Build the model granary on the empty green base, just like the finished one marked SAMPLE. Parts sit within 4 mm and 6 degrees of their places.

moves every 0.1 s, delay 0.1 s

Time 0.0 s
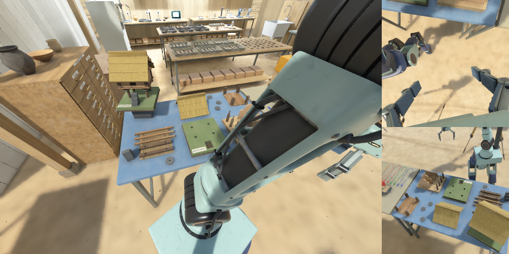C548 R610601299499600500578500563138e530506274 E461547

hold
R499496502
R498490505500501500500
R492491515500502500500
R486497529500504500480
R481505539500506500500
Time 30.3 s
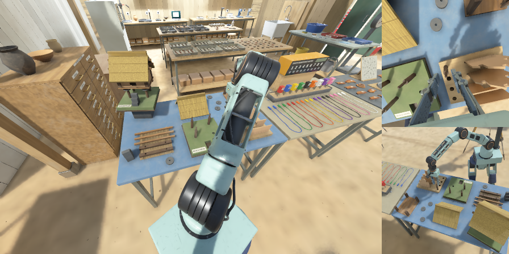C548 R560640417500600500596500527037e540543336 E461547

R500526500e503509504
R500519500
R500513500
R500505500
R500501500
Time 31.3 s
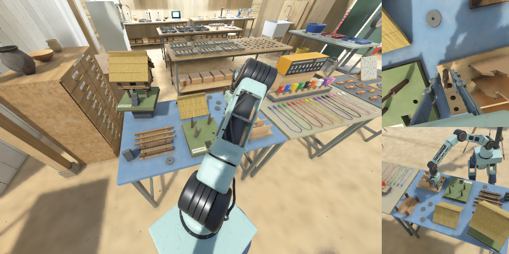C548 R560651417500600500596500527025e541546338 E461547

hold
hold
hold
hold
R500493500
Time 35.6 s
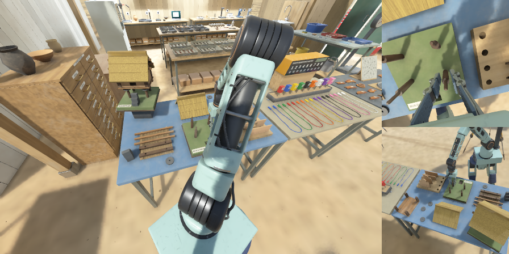C548 R532651386500600501596500527030e528522321 E461547

hold
R500491500
R500481500
R500468500
R499460500
R496463499500498500500
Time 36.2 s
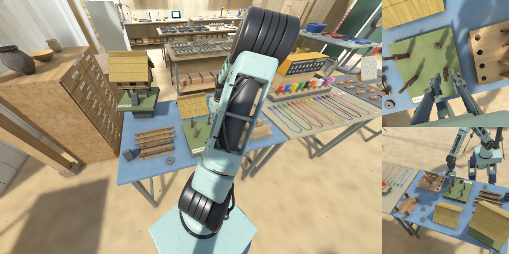C548 R531638386500600501596500527030e526517315 E461547

R490473497500496500500
R477482492499491500500
R464489487499485500500
R459495485499483500500
R457499485500482500500
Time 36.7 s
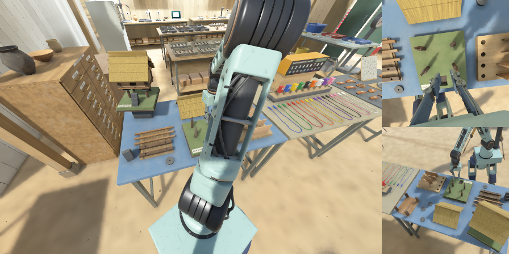C548 R518629381500600500589500546030e519511307 E461547

R456501485500482500500e490495491
R456502484499482500500
R456502484499482500500
R455502485499482501503
R456501485500482501500
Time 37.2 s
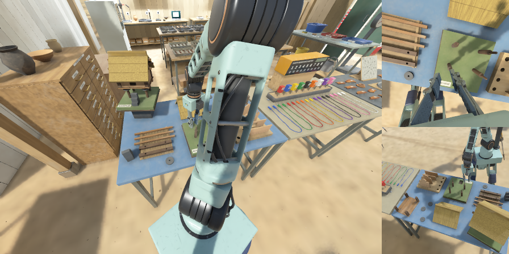C548 R493629373501600500568499574031e513509303 E461547

R457502485500482501500
R456502485500482500500
R456502485499482500500
R457502485499482501500
R457502484499482501500
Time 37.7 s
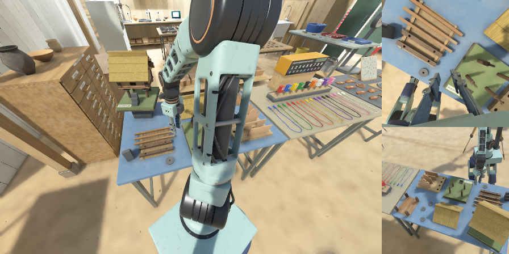C548 R469630364500600500538500592033e507508304 E461547

R456502484500482500500e493503509
R456501485500482500500
R457501486500483501500
R457502485500483501500
R457502484499482500500
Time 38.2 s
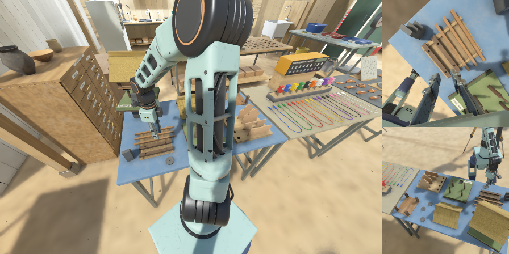C548 R445631355501600500505500600033e501511310 E461547

R456502485499482500500
R456502485500482501500
R457502484500482501500
R456503484500482501500
R456505485500482501500
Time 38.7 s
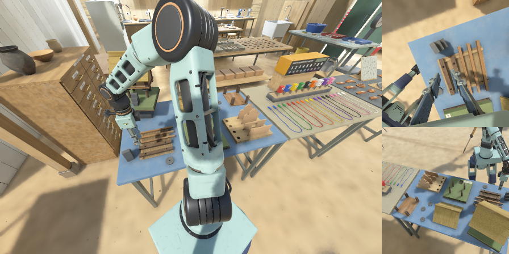C548 R421632347501600499470501596033e490517318 E461547

R459509486500483500500
R465513487500486500500
R477516492500491501500e485515513
R490515497500496501500
R498511500
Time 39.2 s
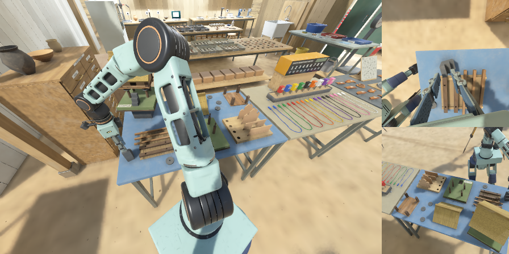C548 R406639341501600499450501587033e479525325 E461547

R500507500
hold
hold
hold
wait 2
R500505497
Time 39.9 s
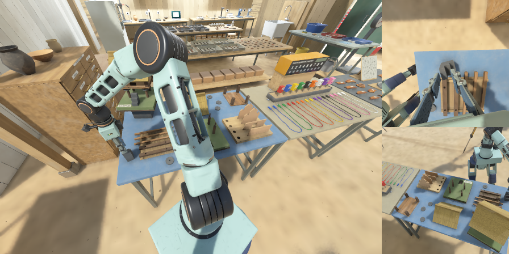C548 R406641341501600499450501587033e479525325 E461547

R500510495
R500515496
R500517498
R501515499
R501510500
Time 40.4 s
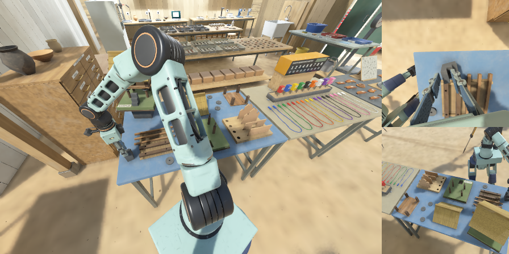C548 R406648339501600499450501587033e476528327 E461547

R500505500501499501500
hold
R500500500500500500500
R500500500500500500467
R500500500500500500500
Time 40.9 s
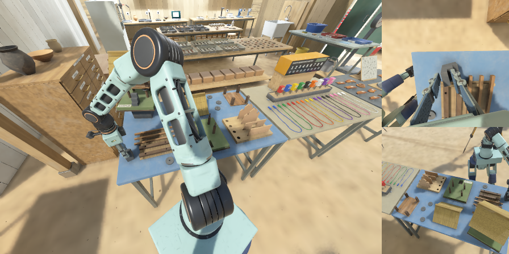C548 R406650339500600500450500586032e476528327 E461547

hold
hold
hold
hold
hold
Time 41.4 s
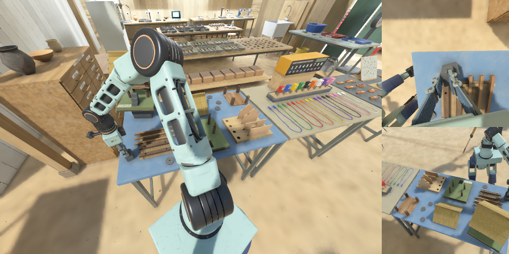C548 R406650339500600500450500586017e476528327 E461547

hold
R500491500
R502482501500502500500
R508476502500507500500
R515475503500513500500
R519481505500517500500
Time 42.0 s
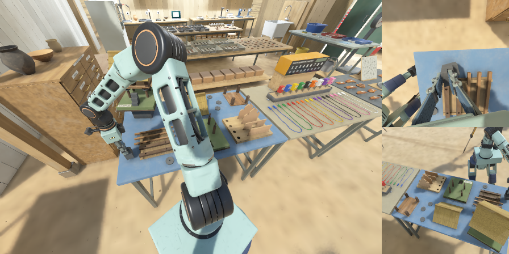C548 R408644340500600500454500589017e479524324 E461547

R522489505500518500500
R522495505500518500500
R521497505500518500500
R521498505500518499500
R522498506500518499500
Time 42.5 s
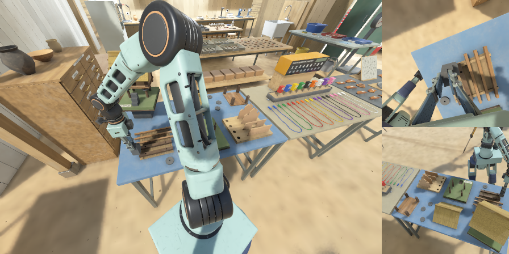C548 R420638343500600499489501599017e487516316 E461547

R522497506501518500500
R522497505501518500500
R522497504500518500500
R522497505500518499500e510495493
R521497506500518499500e509495494
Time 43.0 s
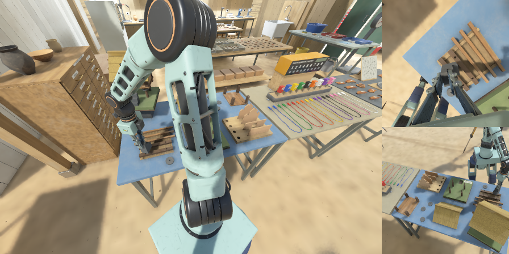C548 R432637346500600500524500597017e493512311 E461547

R521498506500518500500
R522498505500518500500
R522497505500518500500
R522497505500518499500
R522497505500518499500
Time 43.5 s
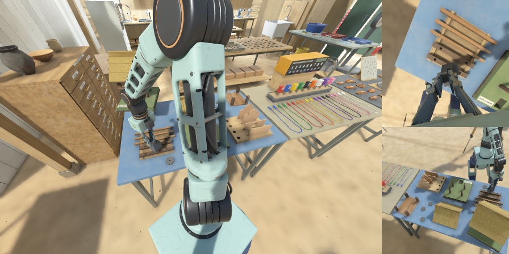C548 R444637349500600500556501583017e496509306 E461547

R521498505501518500500
R521498505501518500500
R521497505500518500500
R522497505500518499500
R522497506500518499500
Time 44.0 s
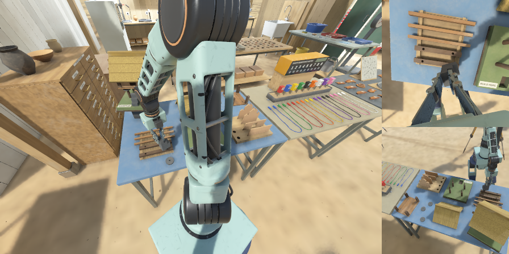C548 R456636352500600500581500558017e499507301 E461547

R522498505500518500500
R522498505500518500500
R522497505500519500500
R522497505500518499500
R522497505501518499500
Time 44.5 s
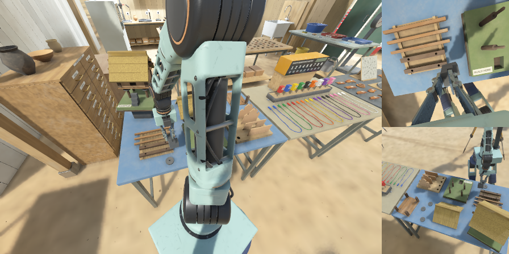C548 R468635355499600500596501526017e501506298 E461547

R522497506501518500500
R521497505500518500500
R522498505500518499500
R522498505500518499500
R522498505500518500500
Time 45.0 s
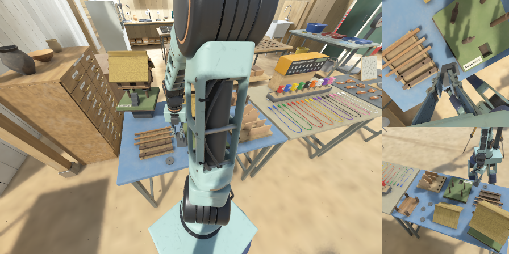C548 R479634357500600500600500495017e503506296 E461547

R522497506500519500500
R521497505500518500500
R522497505500518500500
R522497505500518499500
R521497505500518499500
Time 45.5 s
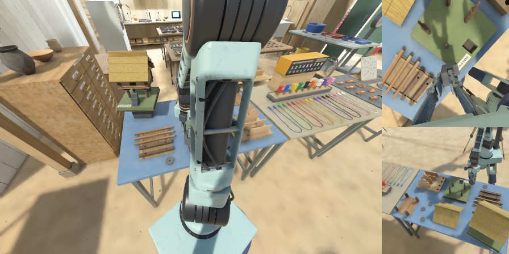C548 R492633361500600500591500458017e505505295 E461547

R522498505501518499500
R522498505501518500500
R522497505500519500500
R521498505500518500500
R522499505500518500500
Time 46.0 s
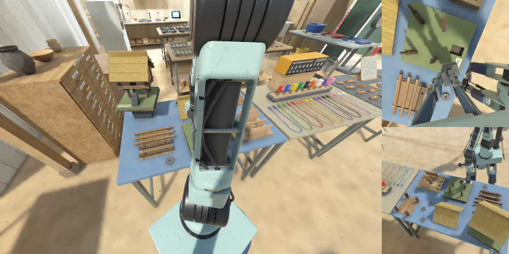C548 R502633363500600501573500432017e506506296 E461547

R522499505500518499500
R522500506500518499500
R521501505500518500500
R521503504500518500500
R521506505500517500500e509504509
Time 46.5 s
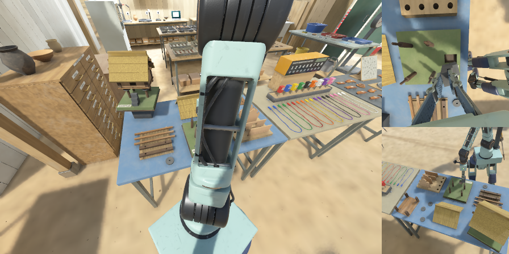C548 R516633366500600500542500409017e509507299 E461547

R514511504500512500500
R507514502500506500500
R502511500500502499500
R500506500
R500502499
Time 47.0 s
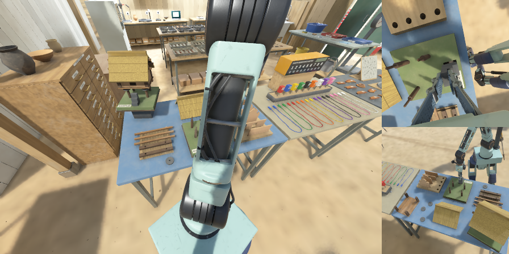C548 R521639368501600500527500404017e511509304 E461547

hold
hold
hold
hold
R502501499499500501500
R504503497498500502500
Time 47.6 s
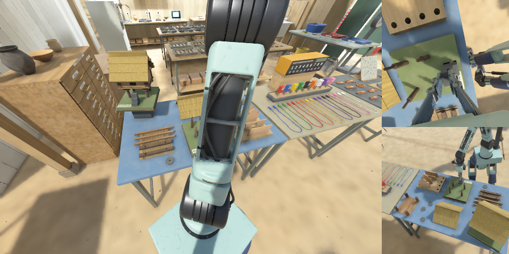C548 R521640368501600500527500404017e512509305 E461547

R503504498
R501504499
R500504499
R500505500
R500508500
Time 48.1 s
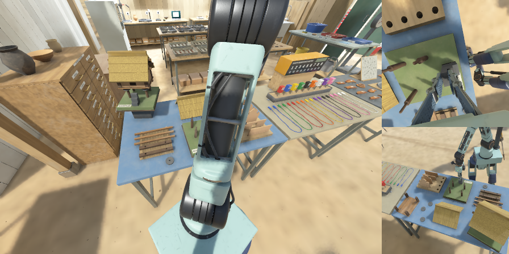C548 R522643367499600499527499404017e513510307 E461547

R500511500
R500510500
R500506500
hold
hold
